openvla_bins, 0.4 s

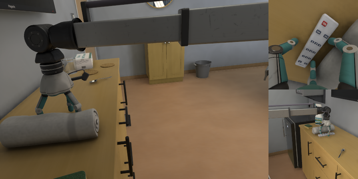R -223 87 565, 8 92 38, 3 38 -92, 94, tips 0 -55 147, 48 26 146, -48 27 147. Camera 297, -8 -92 -38

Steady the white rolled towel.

127 127 126 130 128 129 168 128 128 128 127 128 128 130 128 128
